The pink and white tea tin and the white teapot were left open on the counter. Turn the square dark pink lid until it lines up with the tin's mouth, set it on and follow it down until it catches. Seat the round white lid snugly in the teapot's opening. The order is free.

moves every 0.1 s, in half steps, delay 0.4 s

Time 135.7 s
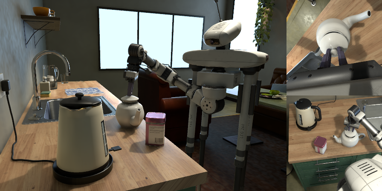C512 R482560522487599502488500401020e535536592

hold
hold
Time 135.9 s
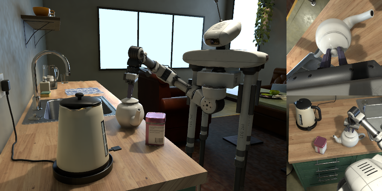C512 R482562522487599502488500401020e535538593

R500510500
R498504499500500500517
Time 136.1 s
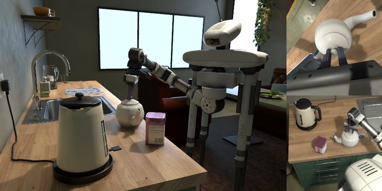C512 R482563522486599502488500401020e535538593

hold
R500502500
hold
